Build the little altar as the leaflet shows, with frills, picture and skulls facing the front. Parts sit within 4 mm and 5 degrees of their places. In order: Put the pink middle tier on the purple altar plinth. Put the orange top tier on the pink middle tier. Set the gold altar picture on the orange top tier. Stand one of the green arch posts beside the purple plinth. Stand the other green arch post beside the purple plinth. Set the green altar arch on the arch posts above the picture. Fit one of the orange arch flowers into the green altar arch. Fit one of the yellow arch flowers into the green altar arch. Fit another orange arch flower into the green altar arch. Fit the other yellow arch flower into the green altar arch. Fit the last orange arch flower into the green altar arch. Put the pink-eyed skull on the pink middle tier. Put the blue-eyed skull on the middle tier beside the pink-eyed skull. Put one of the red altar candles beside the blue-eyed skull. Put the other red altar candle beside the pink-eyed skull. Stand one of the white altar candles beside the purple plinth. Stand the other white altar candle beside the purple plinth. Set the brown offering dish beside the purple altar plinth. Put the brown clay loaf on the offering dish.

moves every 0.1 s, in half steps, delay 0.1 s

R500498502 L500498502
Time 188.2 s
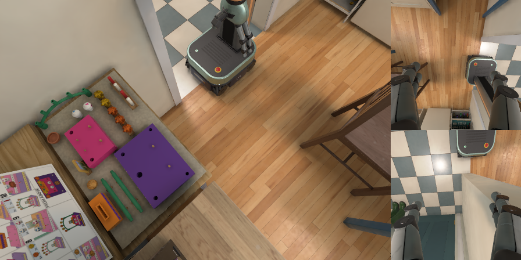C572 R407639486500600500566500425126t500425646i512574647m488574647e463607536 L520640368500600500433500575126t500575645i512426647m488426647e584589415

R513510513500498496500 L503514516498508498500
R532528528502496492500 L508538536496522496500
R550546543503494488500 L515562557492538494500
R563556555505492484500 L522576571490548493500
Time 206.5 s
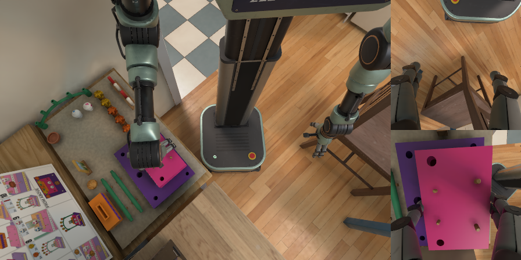C572 R455682279486598516576500565114t500434646i512566647m488566647e459603346 L623742308512599504499496600126t500575645i512426647m488426647e607608328

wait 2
R500506502
R500512502
hold
R500500500
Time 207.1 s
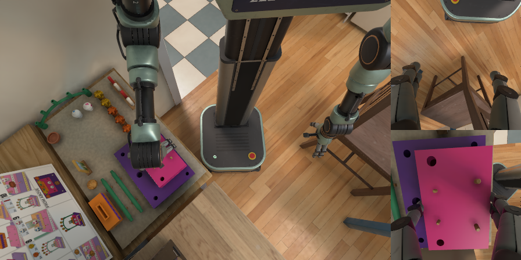C572 R455684279486598515576500565114t500434646i512566647m488566647e460603346 L623742308512599504499496600126t500575645i512426647m488426647e607608328

hold
R500498502
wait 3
R500498502
hold
hold
R508498500500510500500
R516496499500520500500
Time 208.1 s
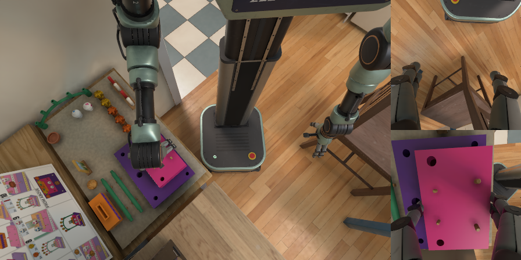C572 R455684279486598515576500565114t500434646i512566647m488566647e460603346 L623742308512599504499496600126t500575645i512426647m488426647e607608328

R526496497500530500500
R536498496500538500500
R540498496498544500500
R544498496498550500500i500484502
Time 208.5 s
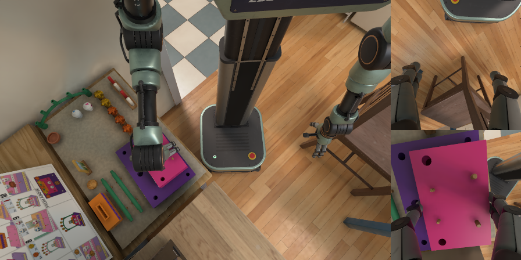C572 R458684279488598518585501552115t500432645i512563648m488565647e462604344 L623742308512599504499496600126t500575645i512426647m488426647e607608328

R542496496498554500500
R536496496498554500500
R528498497498554500500
R524498497498556500500
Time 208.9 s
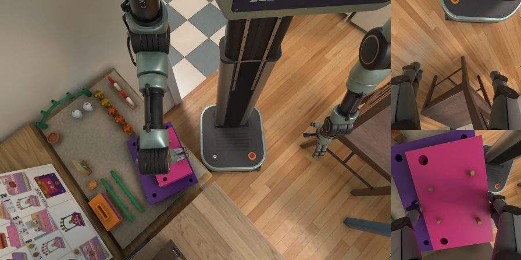C572 R465684278494598520597501525115t500432645i512563648m488566647e466605343 L623742308512599504499496600126t500575645i512426647m488426647e607608328

R520498497500554500500
R518496497500556500500
R514496495498556500500
R510498495498554500500
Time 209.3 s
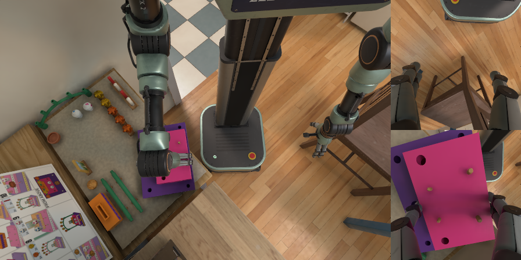C572 R469684278501598521600500493116t500432645i512563648m488567647e466605341 L623742308512599504499496600126t500575645i512426647m488426647e607608328

R504498494500552500500
R502496492500554500500
R500496492500554500500
R498498492500552500500
